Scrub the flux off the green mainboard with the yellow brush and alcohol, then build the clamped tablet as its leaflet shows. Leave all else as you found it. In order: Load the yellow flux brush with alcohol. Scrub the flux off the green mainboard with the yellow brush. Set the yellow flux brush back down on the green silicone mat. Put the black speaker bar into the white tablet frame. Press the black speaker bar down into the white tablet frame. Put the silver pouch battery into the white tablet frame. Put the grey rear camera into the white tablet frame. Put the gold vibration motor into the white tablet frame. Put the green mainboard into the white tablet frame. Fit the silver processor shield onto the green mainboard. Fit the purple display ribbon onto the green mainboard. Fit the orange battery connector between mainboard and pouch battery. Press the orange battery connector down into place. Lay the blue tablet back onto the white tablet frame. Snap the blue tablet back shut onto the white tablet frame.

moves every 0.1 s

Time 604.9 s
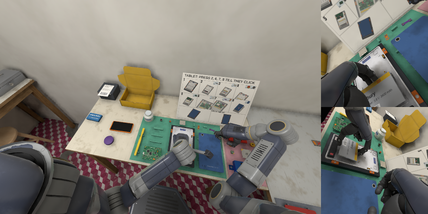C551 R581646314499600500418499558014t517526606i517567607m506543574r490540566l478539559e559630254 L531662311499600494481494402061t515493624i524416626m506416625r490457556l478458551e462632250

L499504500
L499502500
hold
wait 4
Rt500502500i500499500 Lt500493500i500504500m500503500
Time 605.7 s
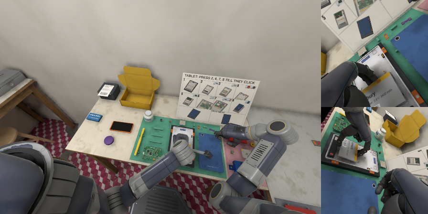C551 R581646314499600500418499558014t517526606i517567607m506543574r490540566l478539559e559630253 L531663311499600494481494402061t515493624i524416626m506416625r490457556l478458551e461632250

Rt500504499i501496499m500500498r500500498l501500498 Lt501500500i500501500m500501500
Rt500501500i500499500m500501500r500500499l501500500 Lt500502500i500498500m500499500
Rt500503499i500497499m500500499r500500499l500500499 Lt500502500i500497500m500497500
Rt500499501i500501501m500500501r500500501l500500501 Lt500503500i500496500m500496500
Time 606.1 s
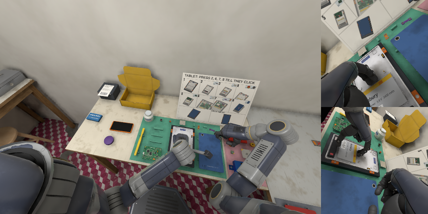C551 R581646314499600500418499558010t517529606i518565607m506544573r490540565l479539559e559630254 L531663311499600494481494402066t516495624i524414626m506414625r490457556l478458551e461632250

Lt500502500i500496500m500495500r500501501l500501501
Lr500503503l500502504
L499500499r500502506l500501503
Lt499499500l501502503
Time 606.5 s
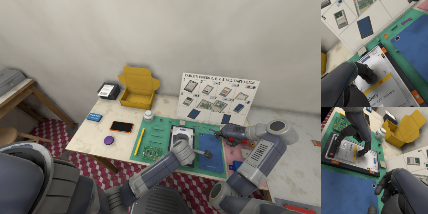C551 R581646314499600500418499558012t518528607i518566608m506543574r490540566l479539559e559630254 L531663311499600494481494402071t516497624i524411626m506410625r490460559l478460554e461632250

Lr500500503l501501504
Lr500500502
Lr500500502l500499503
L498494499r500500502l500500502
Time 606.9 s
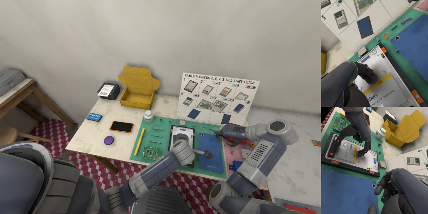C551 R581646314499600500418499558012t518528607i518566608m506543574r490540566l479539559e559630254 L531663311499600494481494402071t515496624i524411626m506410625r490460564l478461558e461632250

L496485499r500500502
R494501502500502500500 L489481498500504500500r500500502
R485503508500506500500 L476485497500511500500
R473505515500510500500 L463489497501516499500
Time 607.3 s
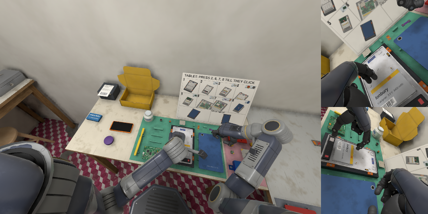C551 R577647316499600500422499563012t518528607i518566608m506543574r490540566l479539559e558631252 L523656311499600494470494405071t515496624i524411626m506410625r490460566l478461559e456633250

R462507521500514499500 L453489497501520499500
R456508524500517499500 L448488496501522499500
R455509526501518500500 L448488495501522499500e444488490
R455510527501519500500 L448488495501522499500e447483487
